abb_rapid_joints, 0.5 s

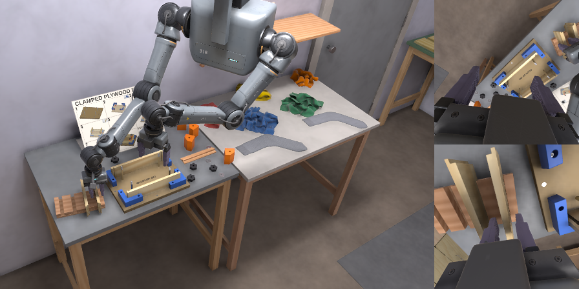R joints 34 0 9 40 20 -73 108, 584 -306 76, 0 0 -100, -71 70 0, 32. L joints 35 -18 -28 77 6 -115 27, 532 -54 352, 1 0 -100, 0 -100 0, 94. Torso joints 687. Base. Camera 1544 558 1420, -72 -26 -64, -40 91 8
T_ROB_R: MoveAbsJ [34.1,-0.4,9.3,40.0,19.7,-72.9,108.4], vmax, fine, tool0;
T_ROB_R: g_MoveTo 32.3;
T_ROB_L: MoveAbsJ [34.7,-17.9,-27.9,76.8,5.8,-115.0,27.5], vmax, fine, tool0;
T_ROB_L: g_MoveTo 94.0;
Set_torso [687.4];
Set_base [0.0,0.0,0.0];

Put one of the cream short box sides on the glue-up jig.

T_ROB_R: MoveAbsJ [35.3,-0.3,10.2,36.3,18.7,-70.2,108.9], vmax, fine, tool0;
Set_base [0.0,-0.2,0.0];
